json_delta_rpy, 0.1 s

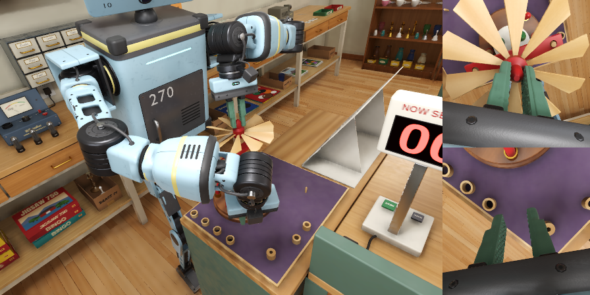R 537 -138 124, -25 18 -95, 60 80 -1, 26. L 405 -22 301, 16 -9 -98, -47 -88 1, 15. Base. Camera 846 -459 665, -63 52 -58, 69 71 -10

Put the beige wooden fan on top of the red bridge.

{"left": {"position": {"x": 0.3, "y": 0.7, "z": -1.8}, "grip": 0.00}}
